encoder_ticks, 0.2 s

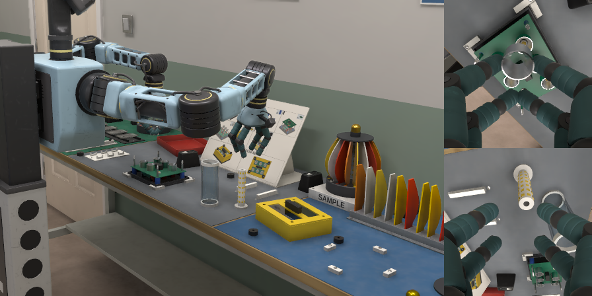R joints 77 80 -66 105 -81 95 34, 433 -361 174, 1 18 -98, -99 14 1, 34, tips 19 -25 131, 19 25 131, -19 25 131, -19 -25 130. L joints 103 31 -97 112 -80 86 46, 396 59 152, 0 1 -100, 83 -56 0, 22, tips 19 19 131, 19 -20 131, -19 -6 127, -19 6 127. Torso joints 652. Base. Camera -650 -1520 604, 63 74 -26, 77 -64 2
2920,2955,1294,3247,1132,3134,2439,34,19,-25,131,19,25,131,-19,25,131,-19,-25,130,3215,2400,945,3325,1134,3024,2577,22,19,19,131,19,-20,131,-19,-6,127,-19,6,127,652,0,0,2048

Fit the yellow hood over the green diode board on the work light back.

2896,2987,1279,3143,1064,3136,2316,34,19,-25,131,19,25,131,-19,24,131,-19,-25,130,3195,2246,905,3276,1110,2955,3062,8,19,6,126,19,2,123,-19,2,123,-19,-2,123,653,0,0,2048
